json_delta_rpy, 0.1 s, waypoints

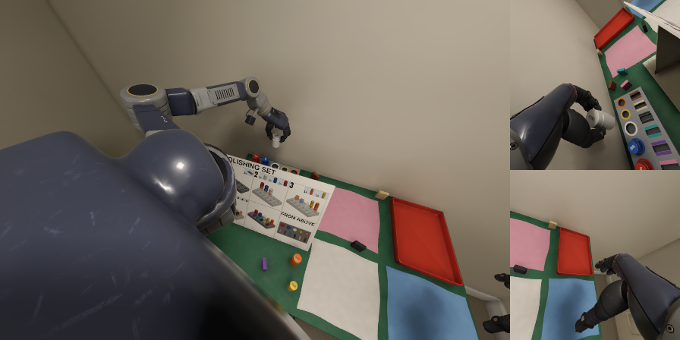R 461 -239 310, 0 0 -100, 100 0 0, 96, tips 15 -12 123, 21 106 124, 4 106 125, -13 107 122, -28 104 102. L 490 437 251, 12 9 -99, -65 76 -1, 27, tips 15 -26 124, 24 -67 125, 6 -67 125, -10 -43 56, -22 -42 51. Base. Head 52 52. Camera 79 60 737, 38 48 -79, 79 -62 0

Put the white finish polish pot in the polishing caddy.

{"right": {"position": {"x": 0.2, "y": 0.6, "z": 0.5}, "rotation": {"roll": 0.0, "pitch": -0.1, "yaw": 0.0}}, "left": {"position": {"x": 11.1, "y": 0.6, "z": -38.9}, "rotation": {"roll": 0.0, "pitch": -0.2, "yaw": 0.9}, "grip": 0.12, "thumb": {"thumb_x": 1.8, "thumb_y": -18.1, "thumb_z": -4.8}, "index": {"index_x": -2.2, "index_y": 11.1, "index_z": -3.0}, "middle": {"middle_x": -0.1, "middle_y": 7.4, "middle_z": -2.6}, "ring": {"ring_x": -0.1, "ring_y": -0.2, "ring_z": -0.1}, "little": {"little_x": 0.5, "little_y": 0.4, "little_z": 0.3}}, "base": {"forward": -0.2, "left": -0.2, "turn_left": 0.0}, "head": {"pan": -0.3, "tilt": -0.1}}
